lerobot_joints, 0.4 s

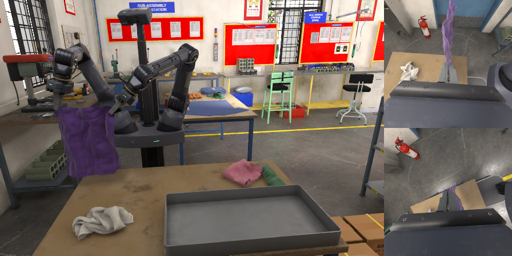R joints 7 12 14 83 139 -90 -61, 443 -351 417, 1 -32 -95, -93 33 -12, 2. L joints -15 31 22 89 12 49 -65, 446 -112 386, 2 -70 -71, -100 1 -3, 2. Torso joints 580. Base. Camera 1581 164 665, -95 7 -32, 9 100 -3
{"right_j1.pos": 7.1, "right_j2.pos": 12.1, "right_j3.pos": 14.3, "right_j4.pos": 82.6, "right_j5.pos": 138.7, "right_j6.pos": -90.5, "right_j7.pos": -61.0, "right_grip.pos": 2, "left_j1.pos": -14.6, "left_j2.pos": 30.6, "left_j3.pos": 22.2, "left_j4.pos": 88.9, "left_j5.pos": 11.7, "left_j6.pos": 48.5, "left_j7.pos": -65.3, "left_grip.pos": 2, "t1.pos": 579.6, "forward.pos": 0.0, "left.pos": 0.0, "turn_left.pos": 0.0}

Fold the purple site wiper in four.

{"right_j1.pos": 8.7, "right_j2.pos": 11.6, "right_j3.pos": 15.0, "right_j4.pos": 85.1, "right_j5.pos": 137.6, "right_j6.pos": -88.9, "right_j7.pos": -74.9, "right_grip.pos": 0, "left_j1.pos": -18.0, "left_j2.pos": 29.5, "left_j3.pos": 20.3, "left_j4.pos": 87.3, "left_j5.pos": 8.9, "left_j6.pos": 52.4, "left_j7.pos": -60.2, "left_grip.pos": 0, "t1.pos": 579.6, "forward.pos": 0.0, "left.pos": 0.1, "turn_left.pos": 0.0}
